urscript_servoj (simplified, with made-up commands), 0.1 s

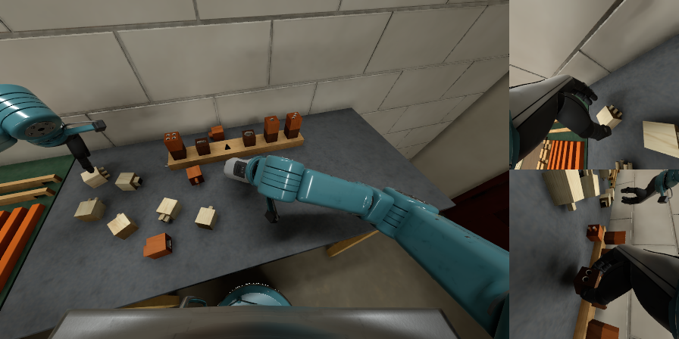R joints 57 17 -69 123 15 -82 -4, 468 25 60, 62 -17 -77, 28 96 1, 34, tips 15 22 124, 21 71 125, 4 72 125. L joints 80 77 -71 114 48 -92 74, 478 472 94, -12 12 -98, -74 -68 1, 60, tips 15 -9 125, 21 -84 126, 4 -84 126. Torso joints 252. Base. Camera 165 0 459, 61 0 -79, 0 -100 0
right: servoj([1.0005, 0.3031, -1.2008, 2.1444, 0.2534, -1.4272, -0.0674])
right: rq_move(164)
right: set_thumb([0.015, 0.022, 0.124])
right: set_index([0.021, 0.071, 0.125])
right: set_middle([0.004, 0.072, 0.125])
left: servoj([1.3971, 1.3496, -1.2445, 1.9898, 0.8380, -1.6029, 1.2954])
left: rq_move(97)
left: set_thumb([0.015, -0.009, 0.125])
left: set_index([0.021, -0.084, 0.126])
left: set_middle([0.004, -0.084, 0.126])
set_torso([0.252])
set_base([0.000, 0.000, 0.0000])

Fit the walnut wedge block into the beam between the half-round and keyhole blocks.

right: servoj([1.0043, 0.3008, -1.1982, 2.1473, 0.2576, -1.4345, -0.0674])
right: rq_move(203)
right: set_thumb([0.017, 0.047, 0.117])
right: set_index([0.021, 0.053, 0.120])
right: set_middle([0.005, 0.063, 0.123])
left: servoj([1.3597, 1.3762, -1.2565, 1.9500, 0.8157, -1.5357, 1.2915])
left: rq_move(96)
set_base([0.000, 0.000, 0.0001])
